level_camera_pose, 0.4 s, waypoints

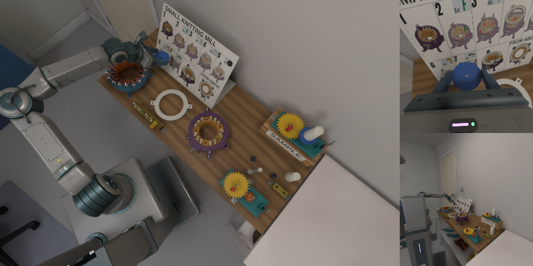R -193 773 572, 56 72 41, 59 0 -81, 69. Base. Camera 937, -2 96 27, 100 2 0
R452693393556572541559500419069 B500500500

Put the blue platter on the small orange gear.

R472692361561572534550500413053
